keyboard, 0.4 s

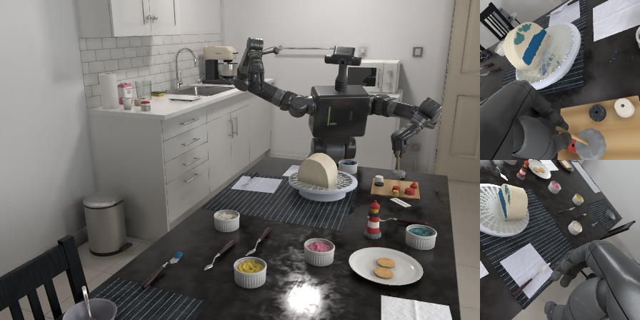R 88 269 2000, 0 100 0, 3 0 -100, 27, tips 15 26 125, 24 68 125, 6 68 125, -10 40 66, -21 39 59. L 659 512 1710, 0 100 0, 100 0 10, 0, tips 14 -39 125, 16 -55 126, 6 -44 66, -10 -41 59, -21 -40 53. Base. Camera 664, 0 29 96, 100 2 0

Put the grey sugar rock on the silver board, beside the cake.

L> a103 r17 s2 q13 l1
